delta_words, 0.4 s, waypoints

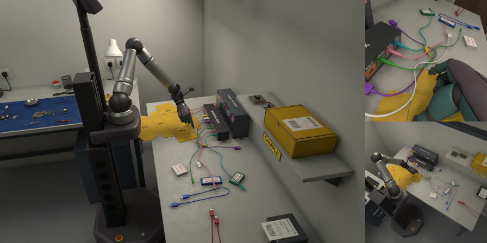R 22 909 1448, 32 95 6, 18 0 -98, 70, tips 15 -10 124, 16 105 124, 6 43 74, -10 40 66, -21 40 60. Base. Camera 1819, -2 53 85, 100 4 0

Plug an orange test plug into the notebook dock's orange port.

R left 3 away 71 tipaway 0 close 23t500516501i500482501m500501500r500500499l500499500 B500499500
